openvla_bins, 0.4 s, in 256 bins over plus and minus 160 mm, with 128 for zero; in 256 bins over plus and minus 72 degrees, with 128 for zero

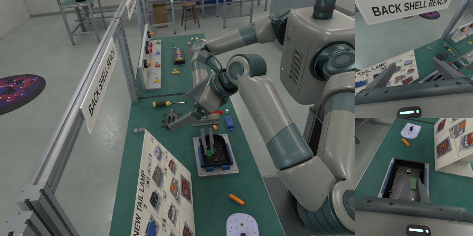R 141 151 1145, 10 99 -14, -99 11 1, 19. L 15 -24 784, -55 33 77, 37 -72 58, 128. Base. Camera 1705, -10 -79 -60

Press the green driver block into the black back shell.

128 131 130 128 128 128 0 128 128 128 128 128 128 255 128 128 128
